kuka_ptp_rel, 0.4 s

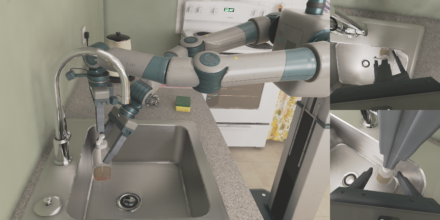R joints 78 -12 -103 41 -112 45 -140, 825 191 847, 51 26 -82, 44 -90 -1, 91. L joints 82 9 -67 32 67 -94 35, 828 191 951, 0 -1 -100, 26 -97 0, 0. Torso joints 735. Camera 716 1076 1478, -11 -89 -45, -99 9 7

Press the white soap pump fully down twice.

R: PTP_REL {A1 -0.43, A2 -0.74, A3 0.17, A4 -1.72, A5 0.53, A6 -0.35, A7 -1.21}
L: PTP_REL {A1 -0.01, A2 -0.46, A3 0.04, A4 -1.06, A5 -0.16, A6 0.36, A7 -0.54}
